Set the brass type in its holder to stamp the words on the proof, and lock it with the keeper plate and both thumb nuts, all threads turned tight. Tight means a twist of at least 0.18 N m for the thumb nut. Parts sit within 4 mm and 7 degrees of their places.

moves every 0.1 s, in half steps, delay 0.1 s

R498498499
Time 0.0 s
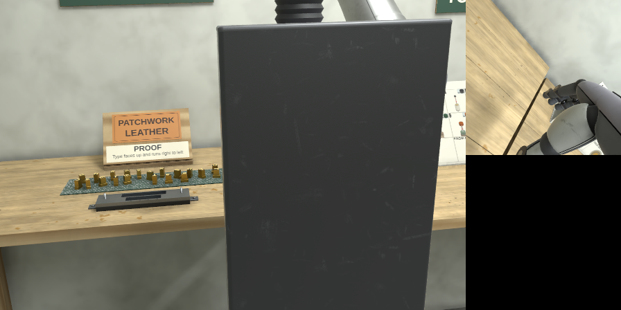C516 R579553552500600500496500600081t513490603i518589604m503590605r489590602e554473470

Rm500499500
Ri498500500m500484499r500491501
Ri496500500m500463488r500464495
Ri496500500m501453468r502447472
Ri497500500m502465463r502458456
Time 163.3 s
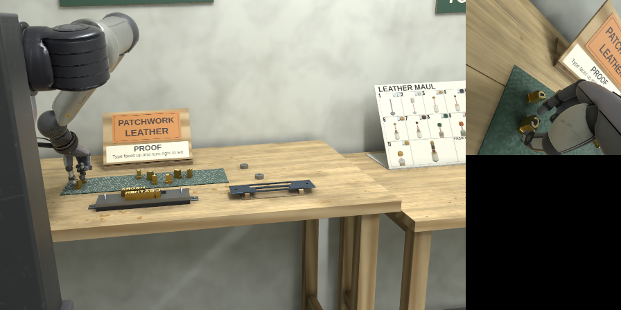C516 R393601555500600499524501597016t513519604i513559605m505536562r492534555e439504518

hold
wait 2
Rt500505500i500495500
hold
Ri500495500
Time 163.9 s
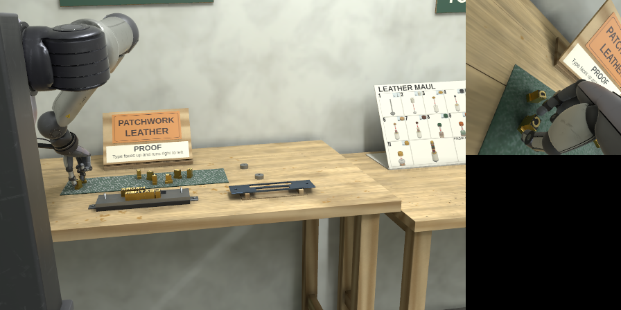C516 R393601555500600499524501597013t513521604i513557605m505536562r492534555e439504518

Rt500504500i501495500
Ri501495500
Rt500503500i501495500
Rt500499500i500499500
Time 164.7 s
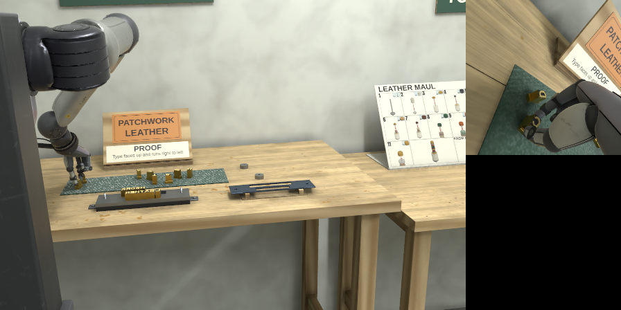C516 R393601555500600499524501597005t513526604i513550605m505536561r492534554e439504518

Rt501511497i502490497m500500497
Rr500500498
Rm500500497r500500498
Rr500500498
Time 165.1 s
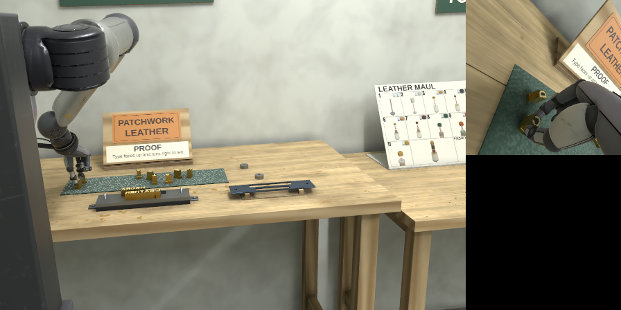C516 R393601555500600499524501597004t513527604i514550605m505536558r492534552e439504518

hold
Ri501489496m500500498r500500498
hold
R498490499
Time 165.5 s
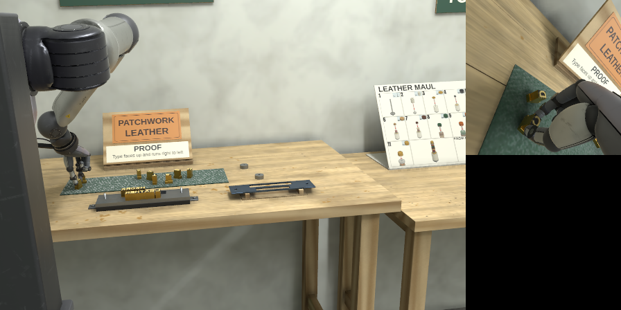C516 R393601555500600500524501597004t513527604i513550605m506537555r492534549e439504518

R498474499m500501498r500501499
R498458499
R501448498
R512450492500498500500
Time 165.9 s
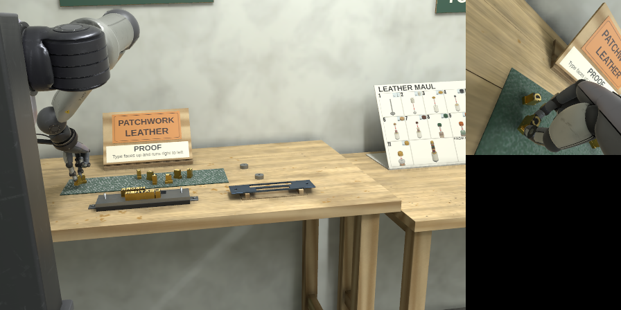C516 R393597555500600500524500597005t513526604i513550605m506537553r492535548e440502518

R530458483500494500500r500501499e542468490
R561472467501488498500e570468484
R593484452501482498500e597470476
R618492441500476500500e617472464
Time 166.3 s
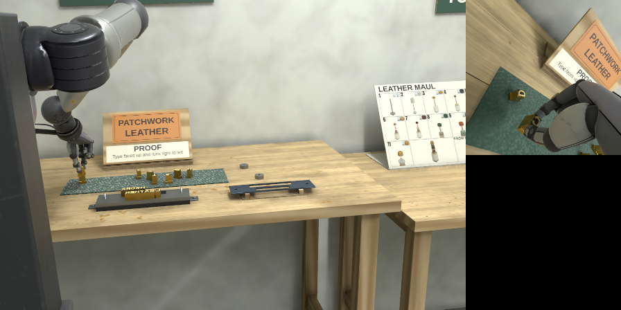C516 R399591552500600500521500598005t513526604i513550605m506538553r492535547e446496517

R628496435497474500500e631476450
R631498431497472500500
R631500429498472499500
R631500429500472500500
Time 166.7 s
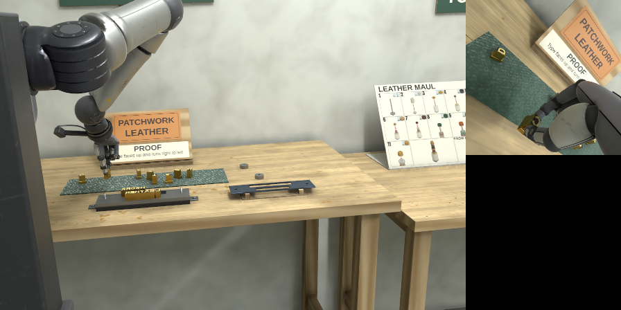C516 R420591543500600500506501600005t513526604i513550605m506538553r492536547e466492510

R629498430500472500500
R616500434499474502500
R595504444499478502500
R564506459e559504422
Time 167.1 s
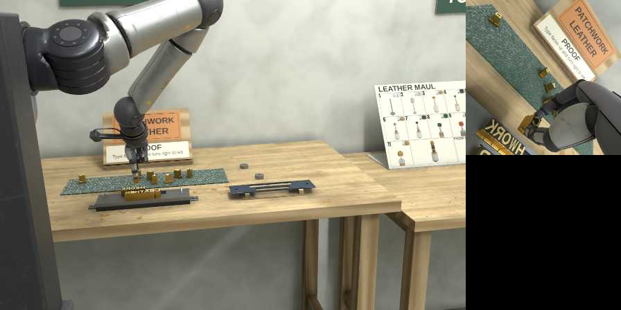C516 R441590532500600500491500600005t513526604i513550605m506538553r492536547e488490493

R535504477498492499500e531504456
R513502490
hold
hold
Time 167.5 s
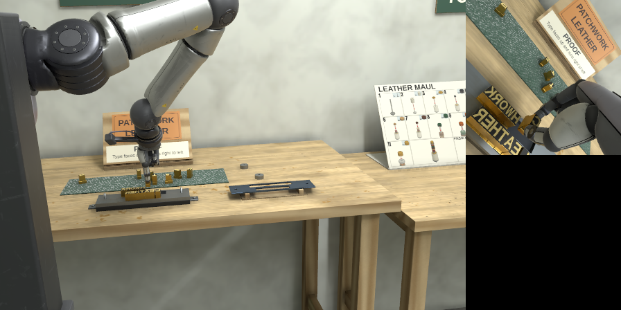C516 R447591528500600499486501599005t513526604i513550605m506538553r492536547e495491483

hold
R500508503493500499500
R499516504486500499500
R498522506483502499500
R496524505484502500500
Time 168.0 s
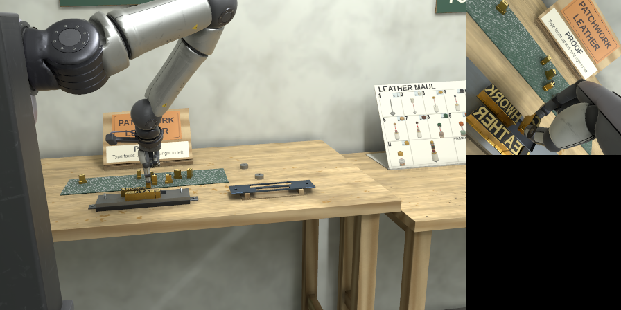C516 R447592528500600496486504599005t513526604i513550605m506538553r492536547e494490485

R497520503490500500500
R497514500494500501500
R498510499
R498508499
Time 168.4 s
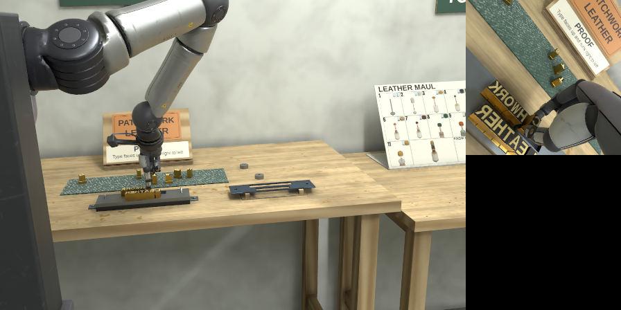C516 R447596529500599489486511598005t513526604i513550605m506538553r492536547e490490490

R497506503
hold
R499504502506500499500
R498504496512500502500
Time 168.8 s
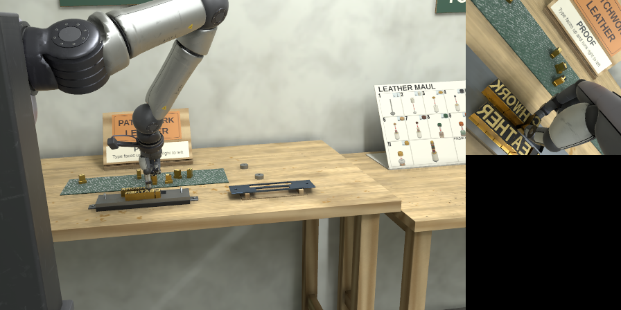C516 R447597529500599489487511598005t513526604i513550605m506538553r492536547e490491490

R496504492516500503500
R495504491519500502500
R494504492
R492504494
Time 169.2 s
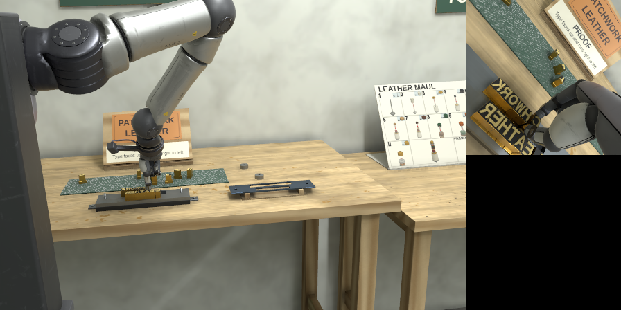C516 R447598529499600496486504599005t513526604i513550605m506538553r492536547e494495487

hold
hold
hold
Rt501500500i500502500
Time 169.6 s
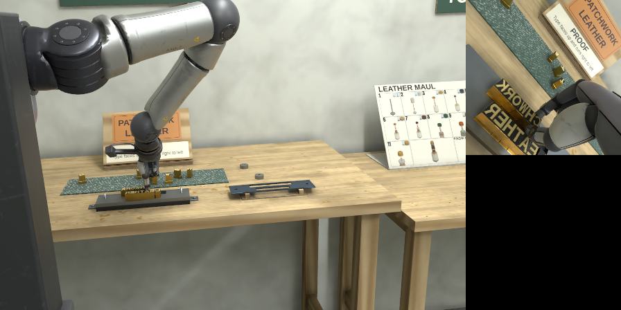C516 R446599528499600499486501599004t512527604i513551605m506538553r492536547e495498486

Rt500499500
Ri500502500
Rt500499500i499502500
Ri499502500
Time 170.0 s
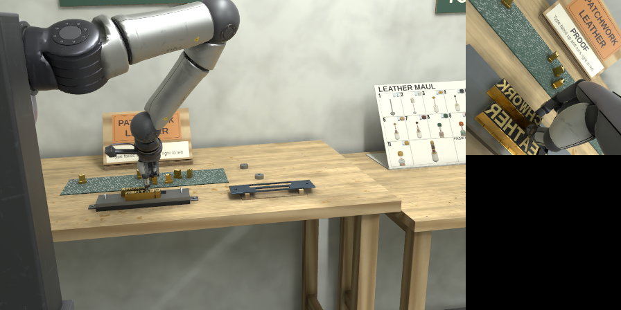C516 R446599528499600499486501599005t512528604i513554606m506538553r492536547e495498486

Ri499502500
Ri500502500
Rt501499501i500502500
hold
Rt501499500
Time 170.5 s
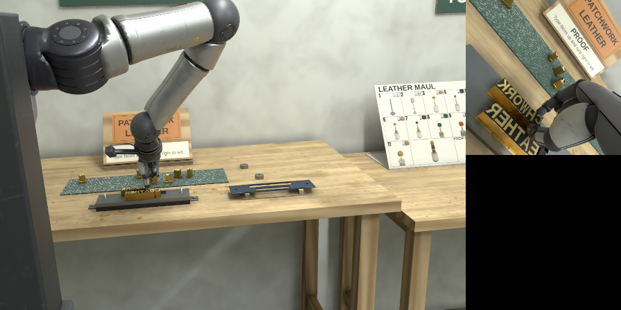C516 R446599528499600499486501599006t512529604i512558606m506538553r492536547e495498486

Rt500499500
hold
hold
R498496499
R498492499
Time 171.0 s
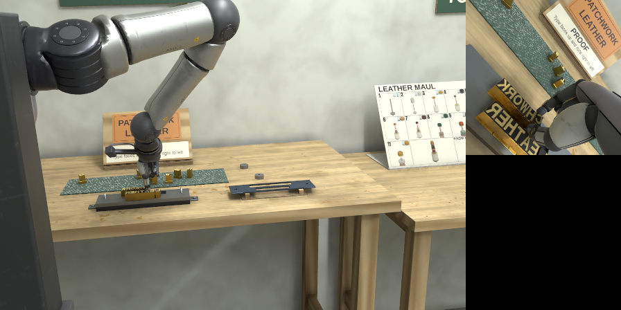C516 R446599528499600499486501599006t512529603i512558606m506538553r492536547e495498486

R498484499
R498476499
R498474499e504484485
R497476503
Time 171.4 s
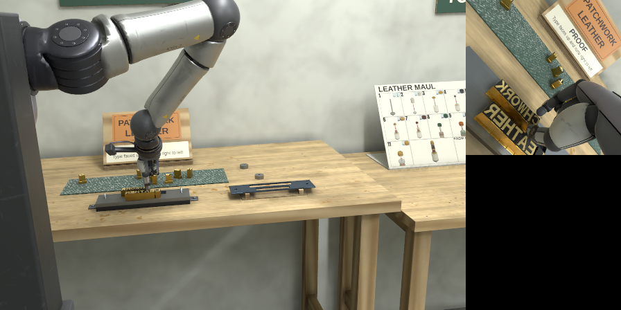C516 R446597528499600499487501599007t512528604i512558606m506538553r492536547e496496485

R499480520500502500500i501502500
R499480543501504498500
R499486577501508498500i501502500
R498492604501510498500i502501500
